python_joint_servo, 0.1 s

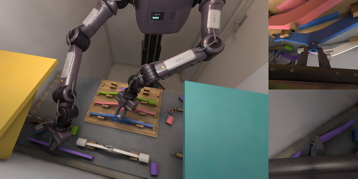R joints 48 48 -52 53 -22 -44 -84, 689 -561 964, 52 -53 -67, -71 -71 0, 11. L joints 69 -7 -93 65 -35 -31 -84, 549 -246 979, 48 -46 -75, 70 72 0, 25. Torso joints 851. Base. Camera 785 -167 1595, -54 1 -84, 2 100 -1
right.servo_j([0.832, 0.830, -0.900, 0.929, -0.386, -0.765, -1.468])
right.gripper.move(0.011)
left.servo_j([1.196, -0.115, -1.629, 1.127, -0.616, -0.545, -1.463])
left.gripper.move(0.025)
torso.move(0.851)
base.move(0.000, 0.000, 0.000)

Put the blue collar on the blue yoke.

right.servo_j([0.833, 0.828, -0.900, 0.923, -0.385, -0.762, -1.468])
right.gripper.move(0.000)
left.servo_j([1.187, -0.115, -1.642, 1.115, -0.596, -0.538, -1.472])
left.gripper.move(0.000)
